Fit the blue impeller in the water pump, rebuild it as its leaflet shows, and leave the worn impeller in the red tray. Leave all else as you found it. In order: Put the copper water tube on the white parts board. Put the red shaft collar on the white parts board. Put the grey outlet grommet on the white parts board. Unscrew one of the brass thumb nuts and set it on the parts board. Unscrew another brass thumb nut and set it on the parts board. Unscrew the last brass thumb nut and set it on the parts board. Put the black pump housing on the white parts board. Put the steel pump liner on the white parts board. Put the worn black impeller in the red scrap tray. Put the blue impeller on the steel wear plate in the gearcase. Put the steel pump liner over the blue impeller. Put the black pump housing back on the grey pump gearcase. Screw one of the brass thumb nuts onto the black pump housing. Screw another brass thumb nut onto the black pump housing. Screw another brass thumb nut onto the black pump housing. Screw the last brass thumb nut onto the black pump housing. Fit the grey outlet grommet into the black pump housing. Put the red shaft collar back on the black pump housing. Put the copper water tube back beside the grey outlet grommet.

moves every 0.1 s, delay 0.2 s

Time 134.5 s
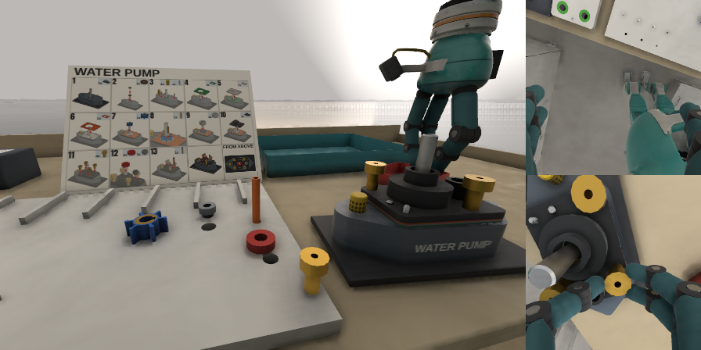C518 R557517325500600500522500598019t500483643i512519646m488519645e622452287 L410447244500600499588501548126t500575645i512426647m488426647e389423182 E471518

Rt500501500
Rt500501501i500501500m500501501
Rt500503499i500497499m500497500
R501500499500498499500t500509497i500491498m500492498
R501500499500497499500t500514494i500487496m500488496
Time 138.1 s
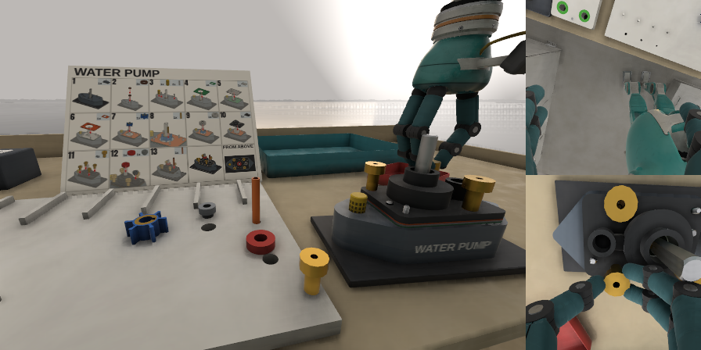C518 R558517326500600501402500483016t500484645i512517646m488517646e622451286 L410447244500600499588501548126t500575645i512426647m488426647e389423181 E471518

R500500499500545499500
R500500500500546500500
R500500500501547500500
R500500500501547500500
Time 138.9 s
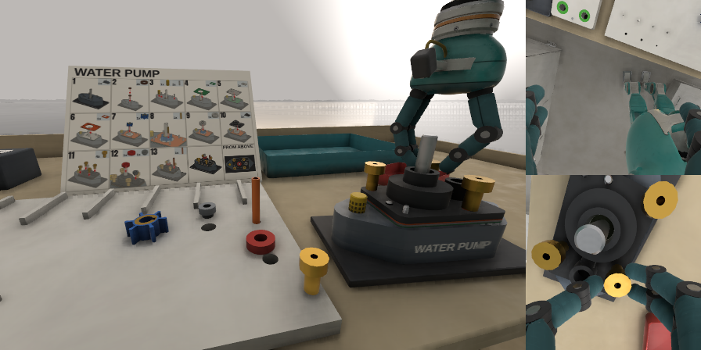C518 R558518325500600500462500593022t500482645i512519646m488521646e622452287 L410447244500600499588501548126t500575645i512426647m488426647e389423182 E471518

R499500500501543500500m500497499
R500500499500527500500
Ri500499500
hold
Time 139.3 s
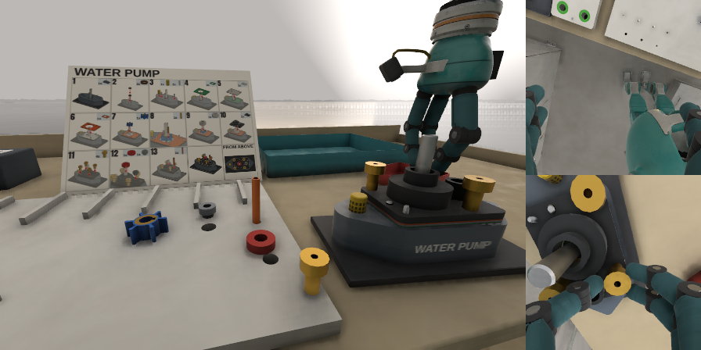C518 R558517325500600500522500598021t500482645i512520646m488520646e622452287 L410447244500600499588501548126t500575645i512426647m488426647e389423182 E471518

R500500500500500500500
Rt500502501i500500501m500501501
R500500500500499500500t500501500i500498499m500500501
R499500500500498500500t500506498i500494498m500496499
R499500500500497500500t500511495i500489496m500491497
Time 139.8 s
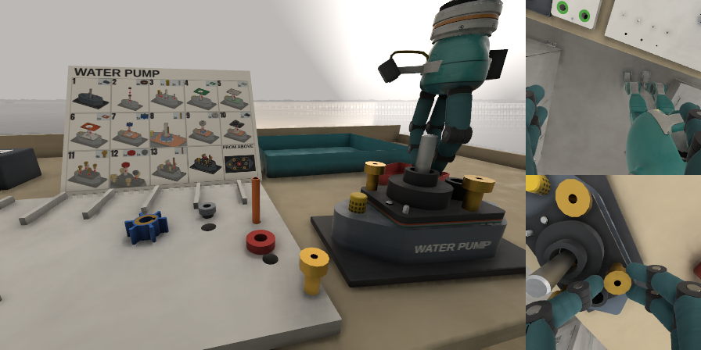C518 R558517325500600500529500596021t500482645i512520647m488520646e622452287 L410447244500600499588501548126t500575645i512426647m488426647e389423182 E471518

R500500500500495500500m500491497
R500500500500484500500t500511496i500489497m500490497
R500500500500472500500
R500500499499462500500t500511496i500489497
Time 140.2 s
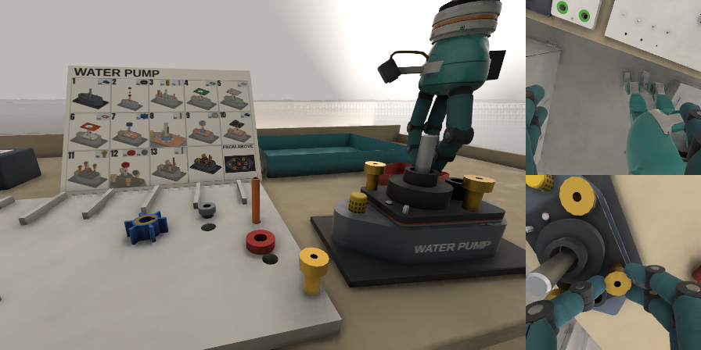C518 R558518325500600500522500598016t500485644i512518646m488518645e622452287 L410447244500600499588501548126t500575645i512426647m488426647e389423182 E471518

R500500499499456501500t500513495i500488496m500490497
R500500500499453501500
R500500500500453500500
R499500499500453500500
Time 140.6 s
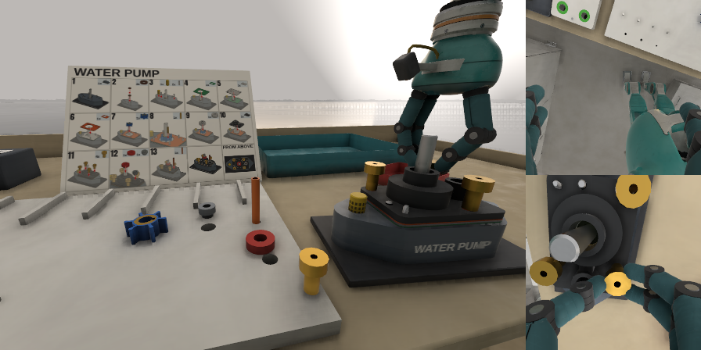C518 R558518325500600500463500593015t500485644i512518646m488518646e622452287 L410447244500600499588501548126t500575645i512426647m488426647e389423181 E471518

R499500499499453500500
R499500499499453500500
R499500499499453501500
R499500499499453501500
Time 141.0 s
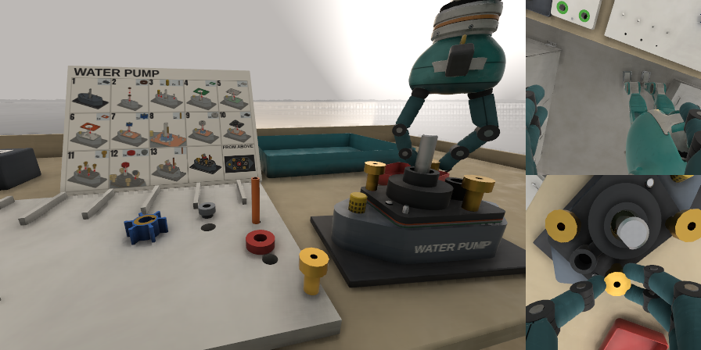C518 R558518325500600500411500546015t500485644i512517646m488517646e622452287 L410447244500600499588501548126t500575645i512426647m488426647e389423181 E471518

R499500498499456500500e498497501
R499500498499473500500
R499500497499491500500
R499500497
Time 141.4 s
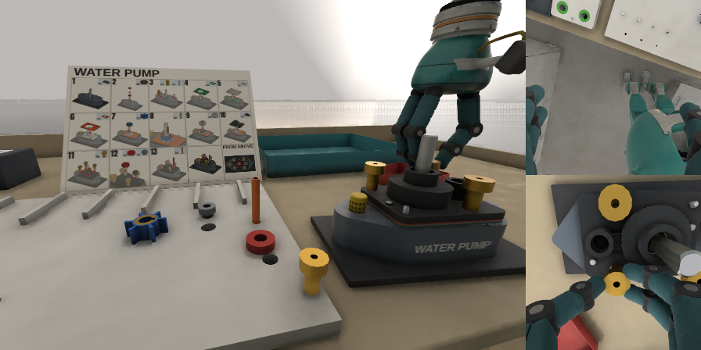C518 R558517326500600500402500481015t500484645i512517646m488517646e622452287 L410447244500600499588501548126t500575645i512426647m488426647e389423181 E471518

Rt500514494
R500500499500500500500
hold
hold
hold
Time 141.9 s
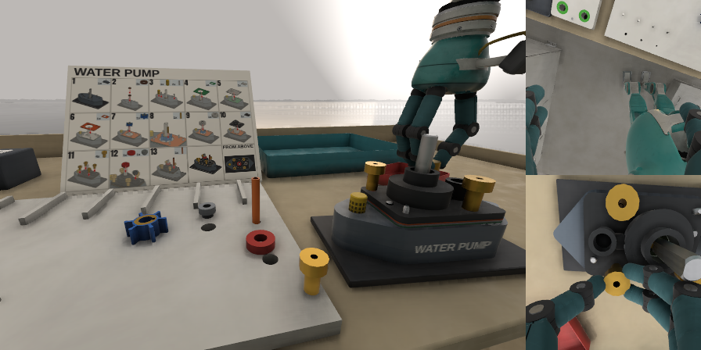C518 R558517326500600500402500479015t500485645i512517646m488517646e622452287 L410447244500600499588501548126t500575645i512426647m488426647e389423181 E471518

R500500500500500500500
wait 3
Rm500491497
R500500498500501500500t500507498i500495499m500496499
R499500497500504500500t500499500i500501500m500501500
R499500497499517500500t500498500i500502500m500501500
R499500497500531500500t500498500i500502500m500502500
